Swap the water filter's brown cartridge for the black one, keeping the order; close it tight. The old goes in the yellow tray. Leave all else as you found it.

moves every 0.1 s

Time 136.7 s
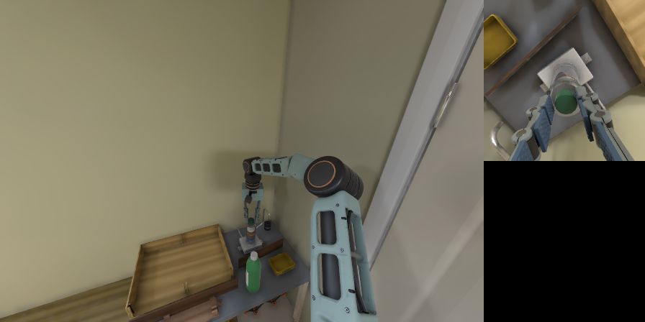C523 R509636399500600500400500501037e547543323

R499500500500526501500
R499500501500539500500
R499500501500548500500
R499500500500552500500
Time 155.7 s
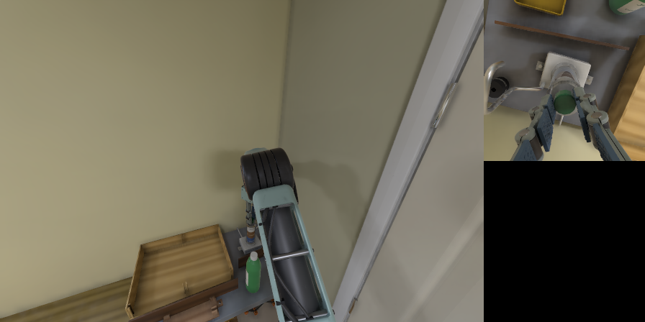C523 R508636399499600500439500421027e509534317

R499499499500446499500
R499499499500447499500
R499499498500446500500
R499498498500445500500
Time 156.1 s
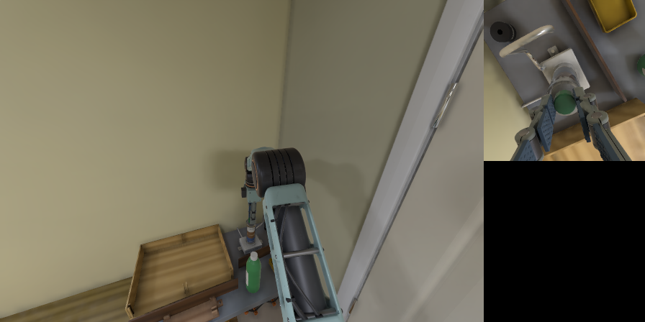C523 R508636399500600500526500403027e514534317

R499498497500445500500
R499498497500446500500
R499498496500447500500
R500498496500446500500
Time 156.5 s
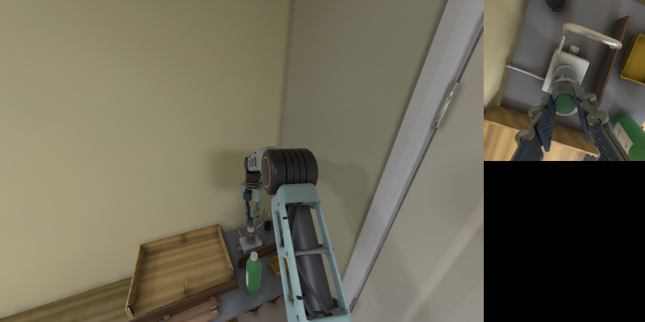C523 R508636399500600501588500452027e519533317

R500498496499446500500
R500498495499446500500e516500501
R501498495499447499500e516500501
R501497495499446499500
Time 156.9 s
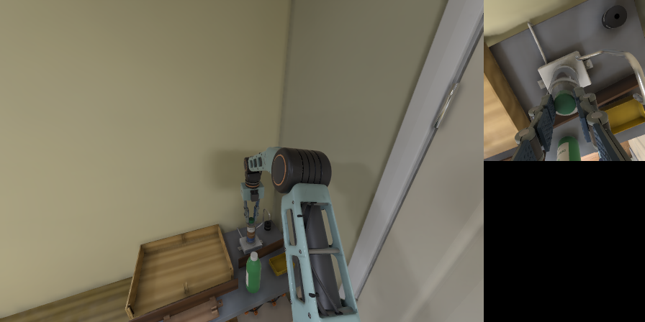C523 R508636399499600501595500532027e526534318

R502497495499446499500
R502497495499446499500
R503497495500446499500
R503497496500446499500
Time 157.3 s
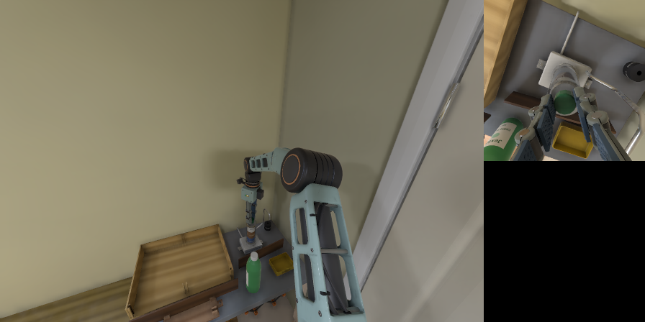C523 R508636399499600500551500586027e532535319

R503497496500446499500
R503497496500447499500
R503497497501448499500
R504496497501447499500
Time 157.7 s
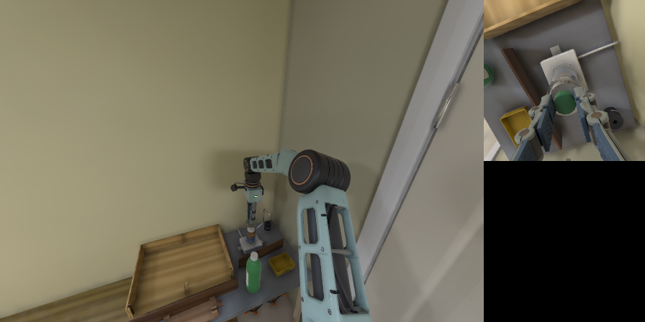C523 R508636399499600500464500593027e537537320

R503496498501445499500
R503496498501446499500
R503496498501446500500e516506501
R503496499501448500500e516507501
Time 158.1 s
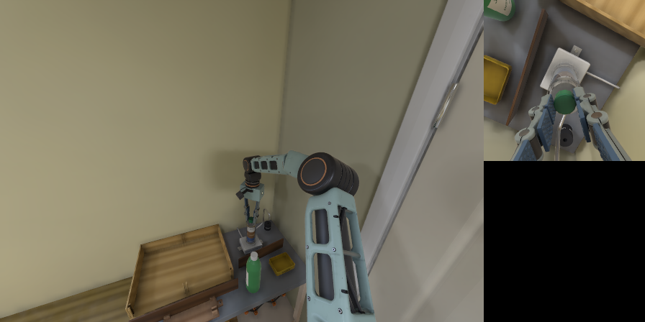C523 R508634399499600500407499537027e543540322

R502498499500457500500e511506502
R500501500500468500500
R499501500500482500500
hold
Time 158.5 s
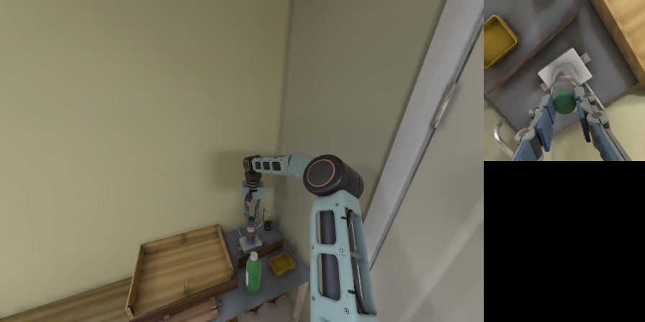C523 R508634399500600500400500498027e546541322

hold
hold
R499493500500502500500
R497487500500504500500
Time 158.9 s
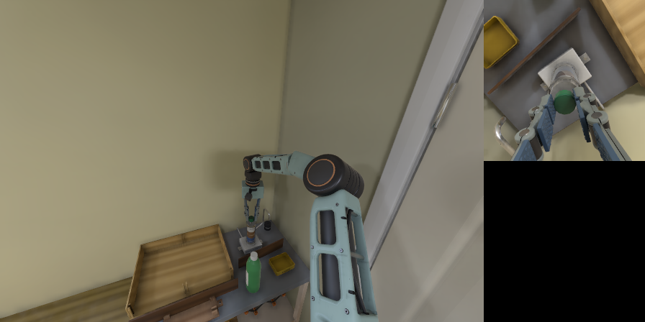C523 R508633399499600500400499499027e546541322

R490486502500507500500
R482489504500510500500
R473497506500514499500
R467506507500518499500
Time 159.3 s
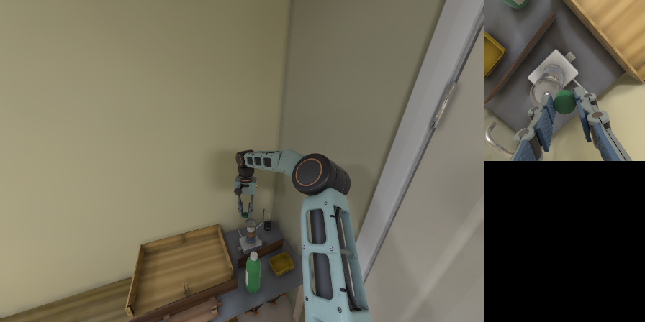C523 R499629401500600500402500518028e540541324

R468516507500519500500
R472524506500519501500
R479531505501519500500
R483535504501520500500
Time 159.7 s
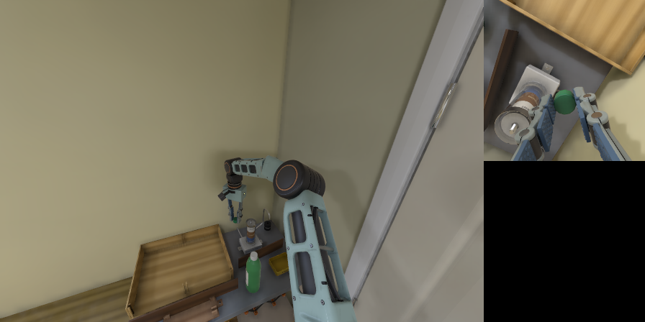C523 R488641403500600500411500546027e531547329

R488536503501519500500
R492537502501519501500
R494539501500519501500
R495538501500519500500
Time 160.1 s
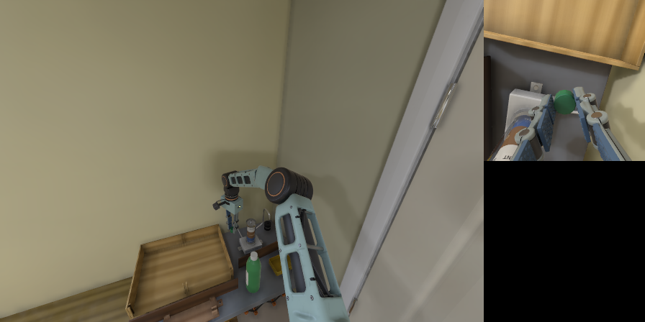C523 R484658404500600500428500570027e526553333

R496537501500519500500
R498535501501517500500
R499530500501513500500
R500525500500508500500e499514506
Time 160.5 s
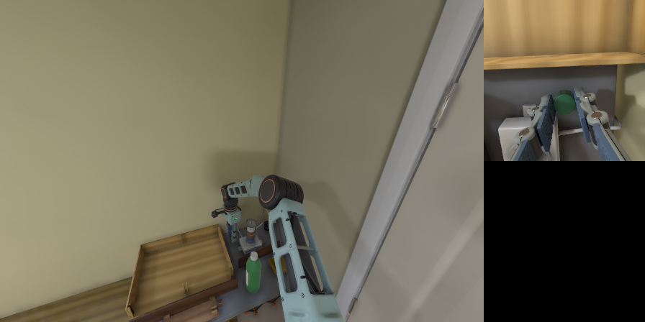C523 R483672404500600500446500584027e523560337

R500518500
R500512500500501500500
R500505500
hold
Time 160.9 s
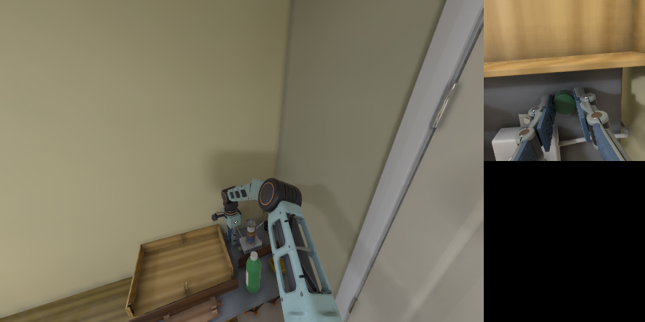C523 R483676404500600500447500585027e523564338

hold
R500502500
R500504500
R500500500
hold
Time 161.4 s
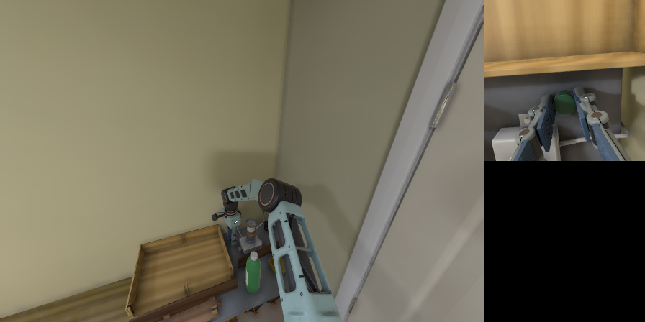C523 R483676405500600500447500585027e523564339

hold
hold
hold
hold
R500500500500500500515
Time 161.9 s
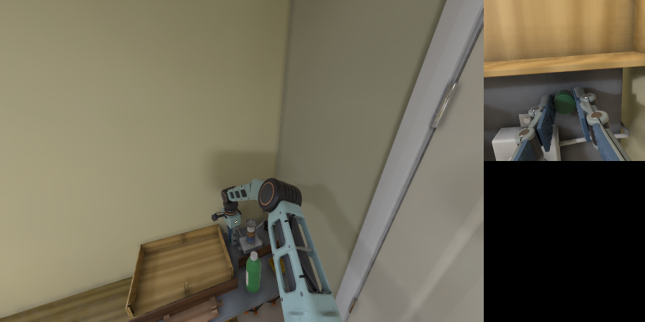C523 R483676404500600500447500585027e523564338

hold
hold
hold
hold
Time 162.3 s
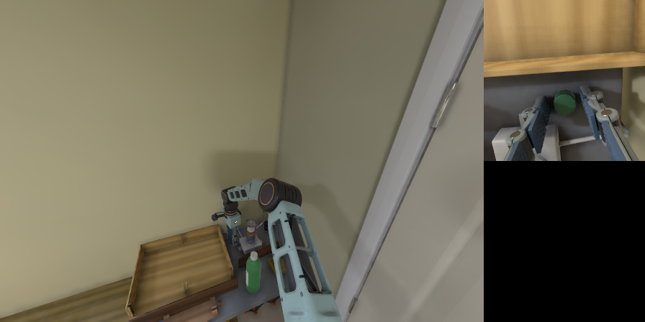C523 R483676404500600500447500585042e523564338

R501496501500503501500
R502491502500506501500
R504488502499510501500
R504488502499513502500
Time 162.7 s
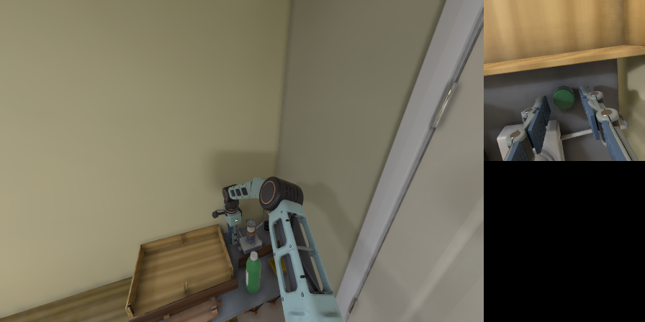C523 R484673405499600500455500589042e523562338

R505488502499516503500
R506486502499518503500
R507486503499519503500
R507486503499519503500
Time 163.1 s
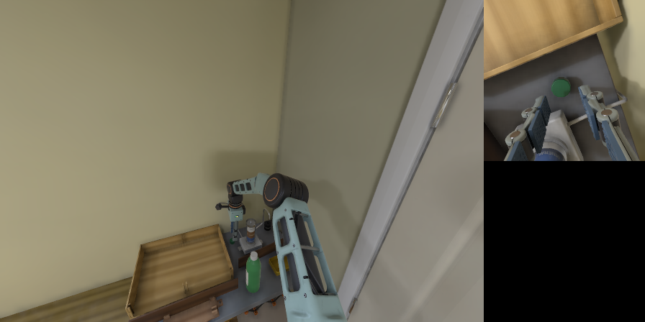C523 R486667406494600499480500598042e526558336

R508487503499518503500
R509486503500519503500
R510487503500519503500
R510487503500518503500
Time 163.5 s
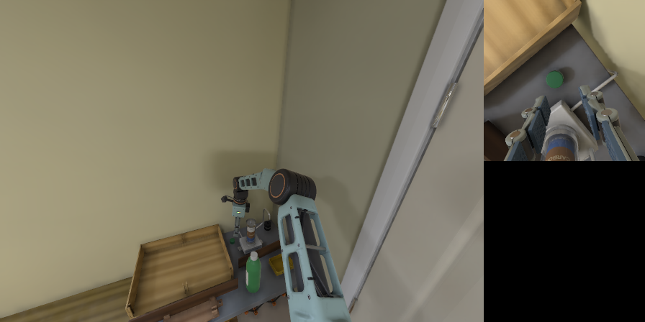C523 R490661407490599501508500600042e529554334

R510488502501518504500
R510487502501519504524
R511487500501519503500
R511488500501519503500
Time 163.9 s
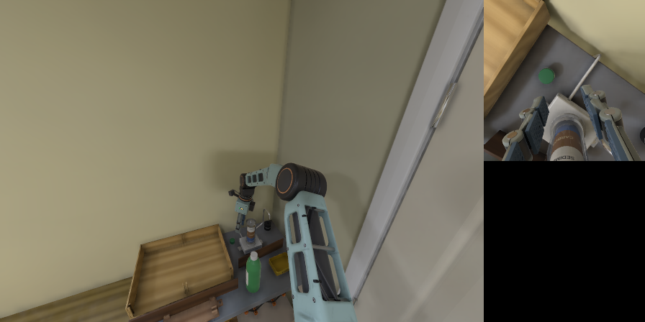C523 R495656408485599506536500593052e532548330

R510488500501518503500
R511488499501519502500
R511488498501519502500
R510488498502519503500
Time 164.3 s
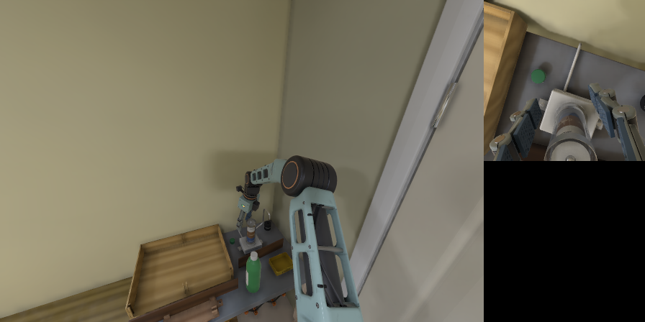C523 R499651407484598512561500579066e534541325

R511488497502518503500
R511488495502519502500
R510489494502519502500
R509490493502518502500
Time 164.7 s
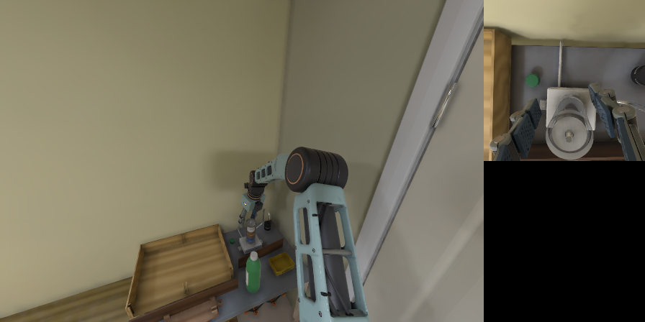C523 R504646405485597520581500559066e533533318

R509490491503518501500
R508490490503518501500
R506491488503518501500
R506493488502518501500
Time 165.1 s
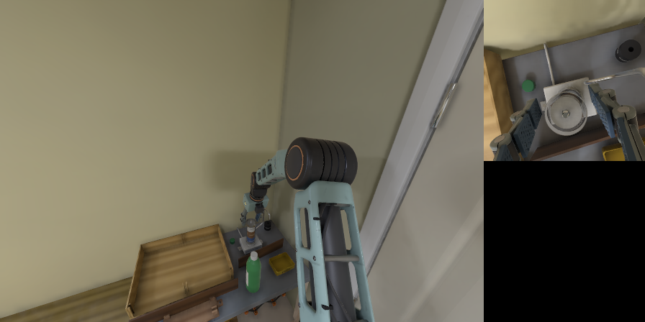C523 R508641401490595528594500534066e529526310

R504498488502517501500
R501503490502514500500
R500510496501509500500
R499515501500504500500
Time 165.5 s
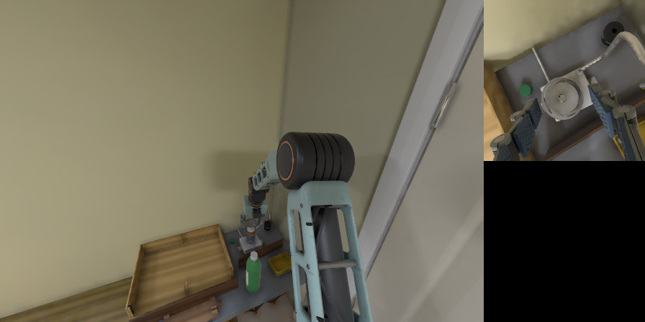C523 R508642397495594533599500513066e524523306

R500517503500502500500
R500515503
R499509502
hold
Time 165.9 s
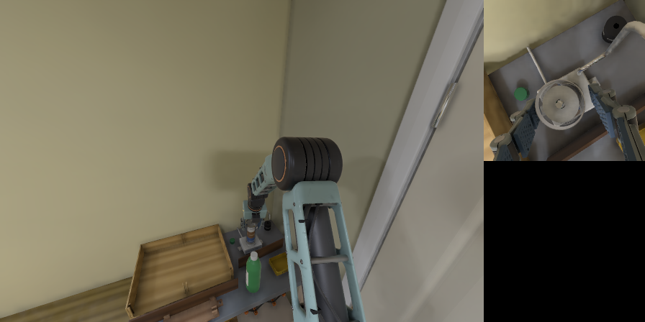C523 R508649398496594533599500511066e523526309

hold
R500500500500500500474
R500500500
hold
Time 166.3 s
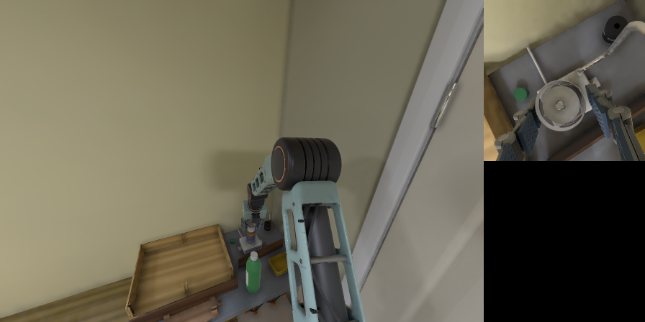C523 R508649398496594533599500512054e523526310

hold
hold
hold
hold
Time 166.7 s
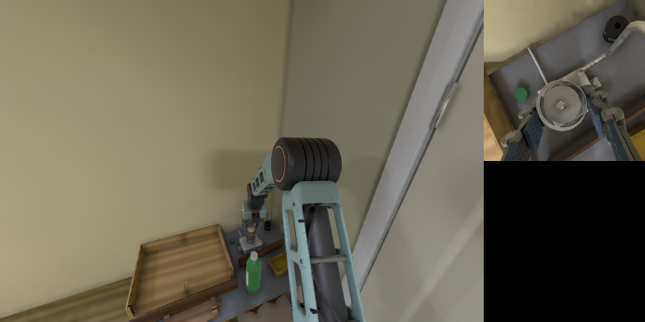C523 R508649398496594533599501512049e523526310

R501498500
R501495500
R501492500501500500500
R501489500
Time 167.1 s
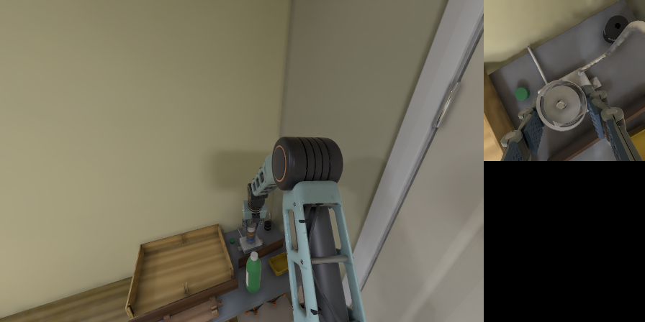C523 R508649398495594533599501512049e523525308

R501488501
hold
hold
R500483501503500499500
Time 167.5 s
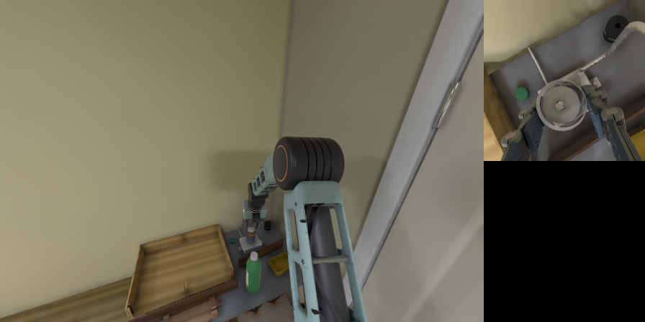C523 R508649398495594532599501512049e524525308

R499479501504500499500
R499480501
hold
hold
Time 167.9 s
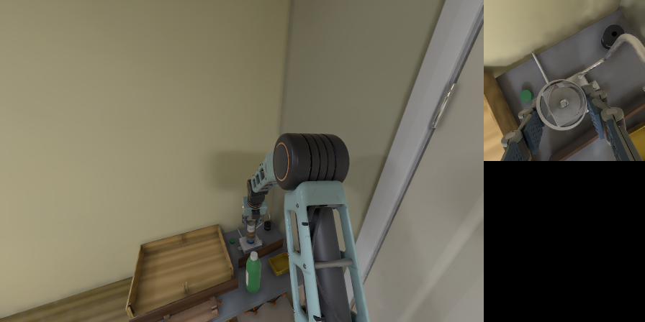C523 R508643399496593535599500512049e523523306

R500502501
R500499500
R500493499499500500500
R500485499497500500500
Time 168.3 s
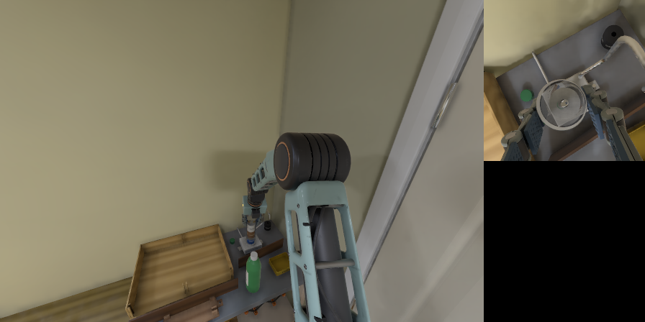C523 R508641398496594534599500512049e523523305

R500474499
R500464499
R500456499
R500452499
